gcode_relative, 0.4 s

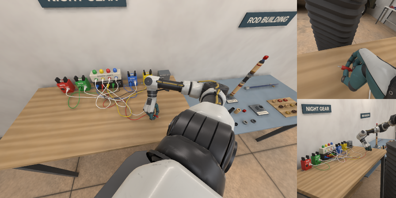R 220 -371 45, -40 -5 -91, -11 99 -1, 1, tips 18 35 106, 19 56 108, 6 45 63, -10 42 56, -22 42 51. Base. Head -51 49. Camera 48 -67 627, 40 -51 -76, -78 -62 1

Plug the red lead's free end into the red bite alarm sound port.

G91 G1 X63.3 Y54.2 Z12.5 A-0.2 B0.2 C-26.7 S0.0
M100 (thumb) 1.4 3.9 -1.1
M100 (index) 0.8 -3.7 -1.8
M100 (ring) -0.1 1.1 -1.1
